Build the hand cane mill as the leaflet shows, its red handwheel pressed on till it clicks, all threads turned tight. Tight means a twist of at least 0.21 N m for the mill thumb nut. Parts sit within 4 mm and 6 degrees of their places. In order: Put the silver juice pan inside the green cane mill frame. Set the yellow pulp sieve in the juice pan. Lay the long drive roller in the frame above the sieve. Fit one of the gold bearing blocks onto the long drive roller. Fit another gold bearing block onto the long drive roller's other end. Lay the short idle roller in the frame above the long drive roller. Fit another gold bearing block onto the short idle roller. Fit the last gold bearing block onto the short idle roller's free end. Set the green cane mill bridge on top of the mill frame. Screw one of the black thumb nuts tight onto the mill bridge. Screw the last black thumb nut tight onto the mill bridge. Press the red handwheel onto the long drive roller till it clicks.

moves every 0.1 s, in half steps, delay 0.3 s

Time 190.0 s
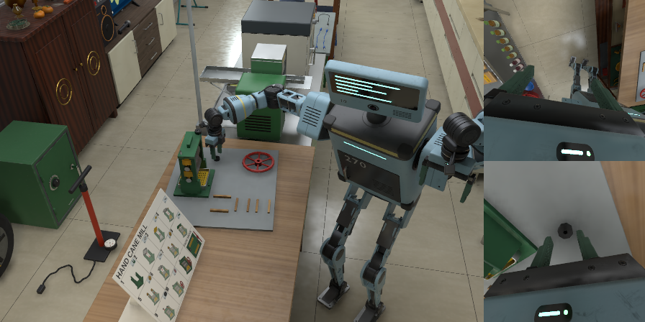C539 R459838688500600498549502587046e531772714 L638729493500600500424500565110e708700513

R500516500
hold
R500500500
R500500500500500500480
hold
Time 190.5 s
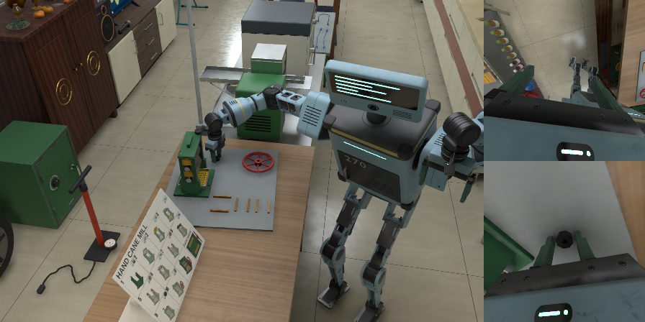C539 R458844689500600499549501587039e530773713 L638729493500600500424500565110e708700513

hold
hold
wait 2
R503464499
R511430495
R535418480500502500500
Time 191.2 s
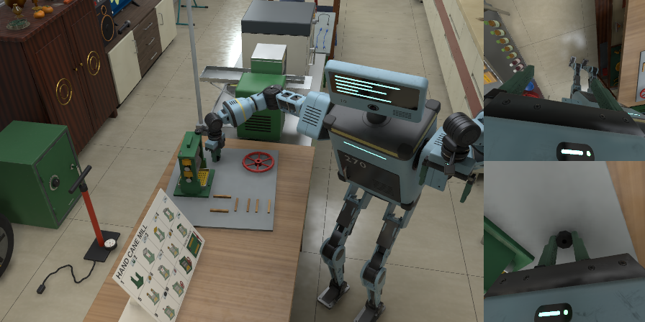C539 R458844689500600499550501587028e530773713 L638729493500600500424500565110e708700513

R558416464e536494522
R557414447
R539412435
R509412422
R485414418
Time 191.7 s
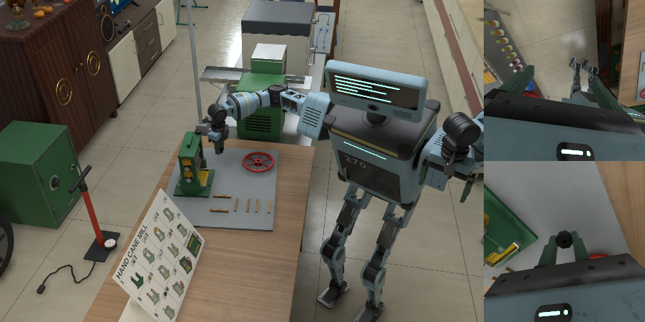C539 R465828685499600499550502587028e536772717 L637729493500600500424500565110e708700513

R471416418
R464416418
R460420420
R458420419
R458420419
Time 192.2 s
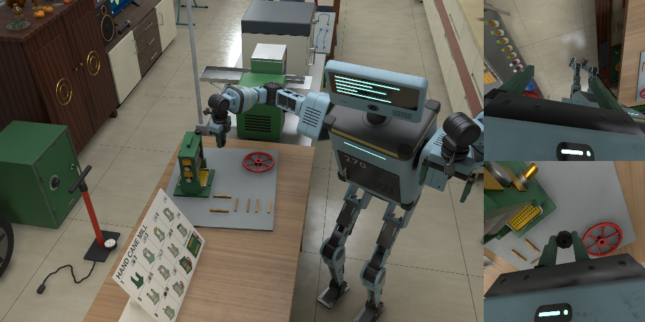C539 R467805665500600499550501587028e526767712 L637729493500600500424500565110e708700513

R452422420
R435434428497500501500
R419450438
R408474458e454460414
R404492472
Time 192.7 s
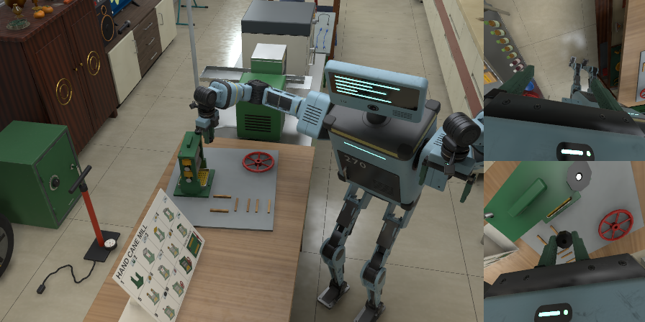C539 R455783644501600499550501587028e507755694 L638729493500600500424500565110e708700513

R415512477502498501500
R433520470
R459520475
R482510491
hold
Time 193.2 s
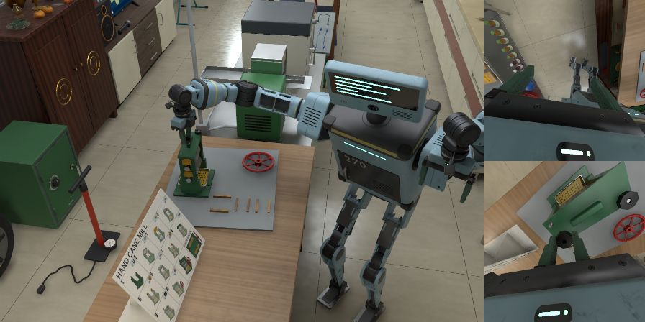C539 R432776632501600497549502587028e496743671 L637729493500600500424500565110e708700513

R499502504
hold
hold
hold
hold
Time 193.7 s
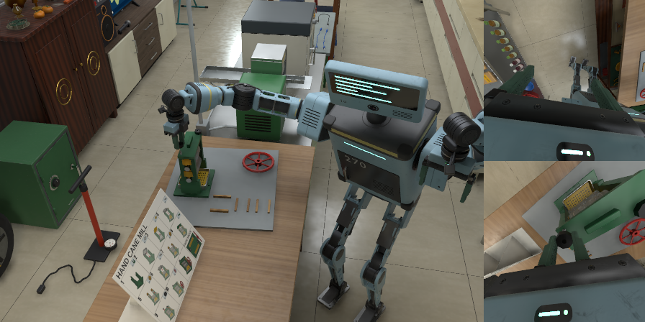C539 R427779629500600498549502587028e494742664 L638729494500600500424500565110e708700513

hold
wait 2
R501512498
R501522498501502498500
R500524500
R500520500500500500500
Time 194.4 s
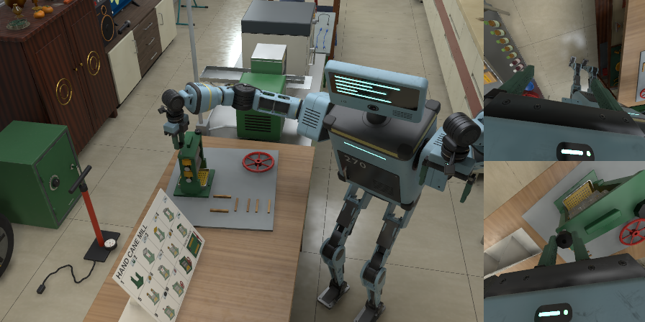C539 R427779629500600498549502587028e494742664 L638729493500600500424500565110e708700513

R500518500
R501518498
hold
R500504500
hold
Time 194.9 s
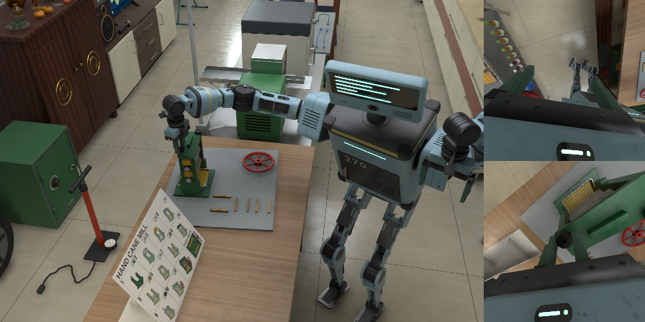C539 R427785629501600498549501587028e494744665 L638729493500600500424500565110e708700513

hold
R500504500500544500504
R500504500500590500500
R500504500500606500500
R500504500500608500500
R500504500500608500500e499504502
R500504500500610500500
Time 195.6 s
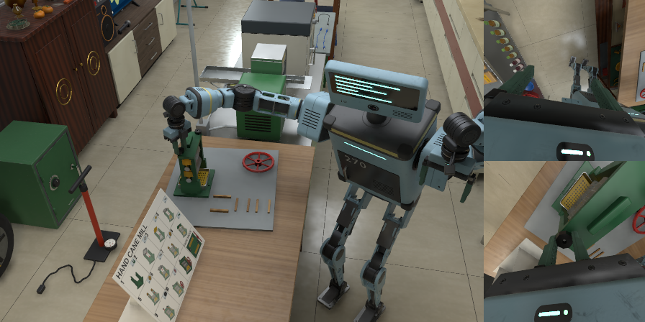C539 R427785629500600498574501567029e494744665 L638729493500600500424500565110e708700513

R500504500498608499500
R500504500498608499500
R500504500500610500500
R498504499500610500500e497504498
R498504499498608499500
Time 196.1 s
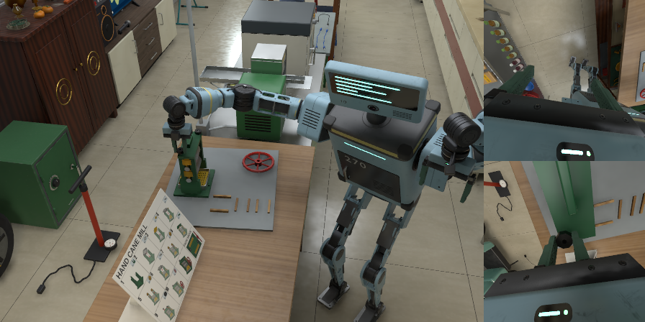C539 R427785629500600498597499475029e494744665 L638729493500600500424500565110e708700513

R498504499498608499500
R499504502500610500500
R499504502500610500500
R499504502498610499500e497504501
R497504501498610499500
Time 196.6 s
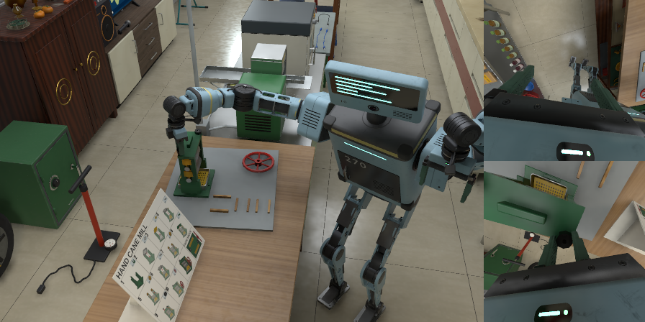C539 R427786629500600498531499405029e494744665 L638729493500600500424500565110e708700513

R499504502500610500500
R499504502500608500500
R499504502498608499500
R499504502500610500500e499508502
R499504502500610500500
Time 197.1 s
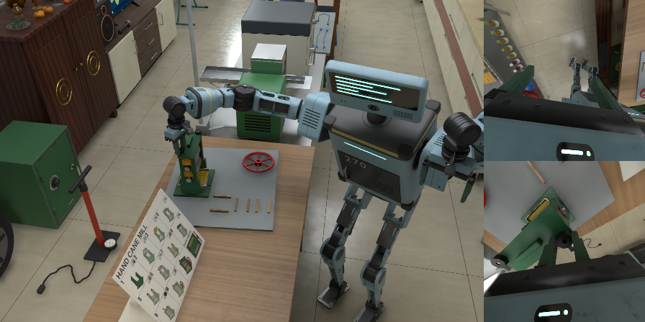C539 R427786629500600499437499423029e494744665 L638729493500600500424500565110e708700513

R499504502500610500500
R499504502500610500500
R499504502500602500500
R499504502500564500500
R499504502500524500500
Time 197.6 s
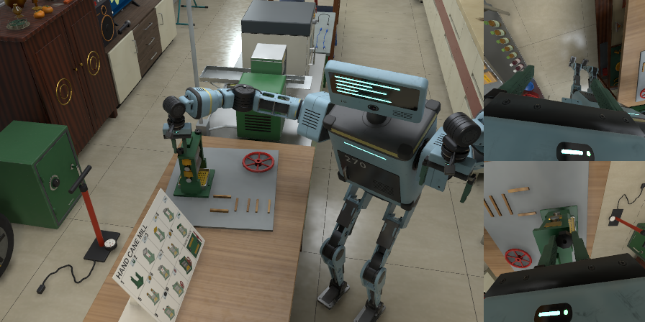C539 R427786629500600499401500511029e494745665 L638729493500600500424500565110e708700513

hold
hold
R499504502500500500510
R499504502500500500509
hold
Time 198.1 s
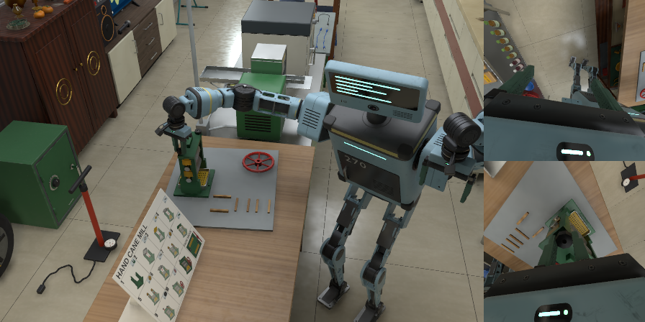C539 R427786629500600499417501556029e494744665 L638729493500600500424500565110e708700513

hold
R500498500500494500500
R500498500500458500500
R500500500500418500500
R500500500500398500500
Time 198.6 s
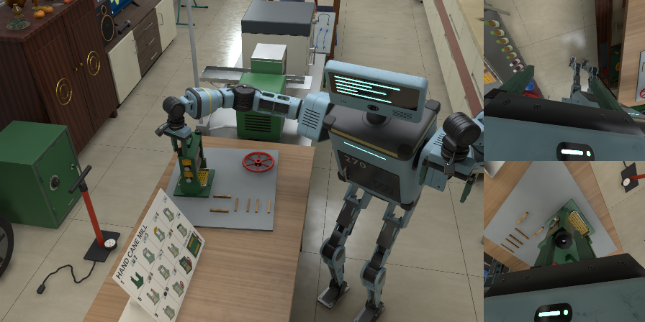C539 R427786629500600499417501556038e494744665 L637729493500600500424500565110e708700513

R500500500500394500500e501508503
R501500498500394500500
R500502500500394500500
R500500500498394499500
R500500500500394500500
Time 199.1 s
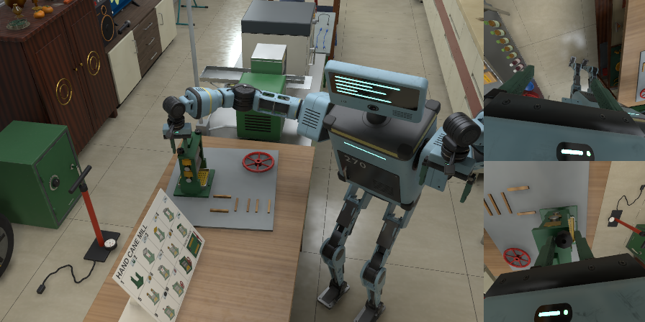C539 R427786629500600499401500490038e494745665 L638729493500600500424500565110e708700513

R500500500500394500500
R500500500500394500500
R500500500500394500500
R500500500500394500500e498504499
R500500500500394500500
